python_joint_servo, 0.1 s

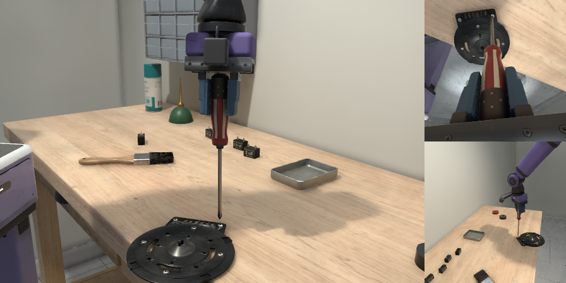R joints -19 28 0 108 -13 48 -58, 773 80 208, 0 -18 -98, 100 -7 1, 27. Camera 836 -494 331, -12 95 -29, 99 13 1
arm.servo_j([-0.324, 0.485, 0.005, 1.888, -0.236, 0.842, -1.008])
arm.gripper.move(0.027)

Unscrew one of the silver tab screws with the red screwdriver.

arm.servo_j([-0.387, 0.504, -0.093, 1.856, -0.102, 0.909, -0.686])
arm.gripper.move(0.018)
